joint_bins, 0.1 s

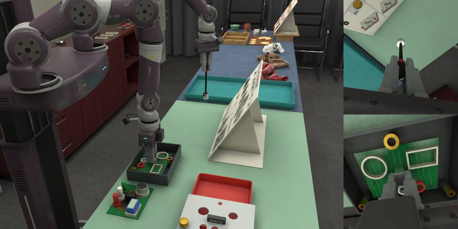R joints -27 62 17 107 0 -7 33, 332 -48 838, -1 0 -100, -10 -99 0, 15. L joints 21 38 23 75 0 43 95, 496 358 1037, 0 0 -100, -89 -45 0, 13. Torso joints 843. Base. Camera 558 -917 1451, -15 88 -45, 99 15 -3

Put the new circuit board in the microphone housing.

128 128 128 128 128 129 128 81 128 128 128 128 128 128 128 0 128 128 128 128
